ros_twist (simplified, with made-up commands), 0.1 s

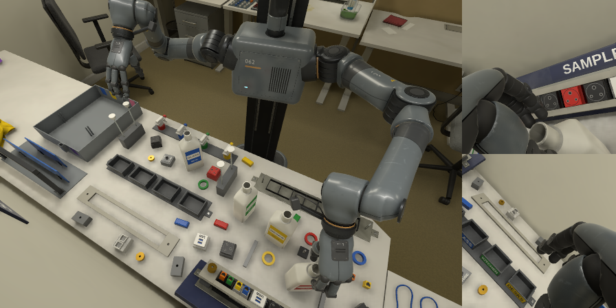R 332 -434 322, 0 0 -100, 100 0 0, 96, tips 17 -13 122, 29 106 123, 6 107 125, -18 107 121. L 723 238 195, -1 -1 -100, -97 -25 1, 37, tips 17 -20 124, 26 -74 125, 6 -74 125, -13 -40 67. Base. Camera 883 72 794, -58 -17 -79, -27 96 0

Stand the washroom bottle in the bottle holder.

right_twist: {linear: {x: 0.000, y: 0.000, z: 0.000}, angular: {x: 0.00, y: 0.00, z: 0.00}}
right_gripper: {position: 0.096}
right_thumb: {thumb_x: 0.000, thumb_y: 0.000, thumb_z: 0.000}
right_index: {index_x: 0.000, index_y: 0.000, index_z: 0.000}
right_middle: {middle_x: 0.000, middle_y: 0.000, middle_z: 0.000}
right_ring: {ring_x: 0.000, ring_y: 0.000, ring_z: 0.000}
left_twist: {linear: {x: 0.002, y: -0.002, z: -0.015}, angular: {x: 0.00, y: 0.00, z: 0.00}}
left_gripper: {position: 0.033}
left_thumb: {thumb_x: 0.001, thumb_y: -0.033, thumb_z: 0.000}
left_index: {index_x: 0.004, index_y: 0.042, index_z: 0.000}
left_middle: {middle_x: 0.000, middle_y: 0.032, middle_z: 0.006}
left_ring: {ring_x: 0.000, ring_y: 0.000, ring_z: 0.000}
cmd_vel: {linear: {x: 0.000, y: 0.000}, angular: {z: 0.00}}
